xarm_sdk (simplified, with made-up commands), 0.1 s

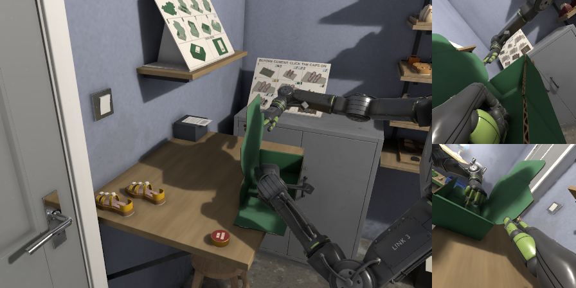R 627 -227 987, 8 38 -92, 21 90 39, 30, tips 56 104 75, 27 143 97, 4 154 102, -17 145 97, -40 123 85. L 516 15 932, 21 -49 -85, -32 78 -53, 0, tips 21 -44 80, 17 -48 125, 6 -43 75, -10 -40 66, -22 -38 60. Base. Camera 239 960 1515, 41 -81 -41, -89 -46 1
right.set_servo_cartesian([626.9, -226.7, 987.3, 157.3, -0.5, 166.9])
right.set_gripper_position(266)
right.move_thumb(55.6, 103.5, 74.6)
right.move_index(26.9, 143.5, 96.9)
right.move_middle(4.4, 153.5, 102.1)
right.move_ring(-17.3, 144.9, 97.5)
right.move_little(-40.2, 122.9, 84.8)
left.set_servo_cartesian([516.3, 14.6, 931.9, -147.9, 0.2, -157.4])
left.set_gripper_position(0)
left.move_thumb(21.1, -43.9, 80.3)
left.move_index(17.1, -48.1, 124.6)
left.move_middle(5.9, -43.3, 74.8)
left.move_ring(-10.1, -39.8, 66.5)
left.move_little(-22.2, -38.4, 60.1)
base.move(0.0, 0.0, 0.0)

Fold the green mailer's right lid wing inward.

right.set_servo_cartesian([608.4, -220.9, 989.6, 157.6, -0.3, 168.2])
right.set_gripper_position(263)
right.move_thumb(55.6, 103.5, 74.7)
right.move_index(26.8, 143.2, 96.9)
right.move_middle(4.4, 153.0, 102.6)
right.move_ring(-17.2, 145.0, 97.3)
right.move_little(-40.2, 123.0, 84.7)
left.set_servo_cartesian([513.3, 18.5, 905.5, -150.6, -0.2, -157.6])
left.move_thumb(21.7, -44.2, 79.9)
left.move_index(23.4, -23.5, 111.0)
left.move_middle(5.9, -43.3, 74.7)
left.move_ring(-10.2, -39.1, 67.1)
left.move_little(-21.7, -39.0, 60.9)
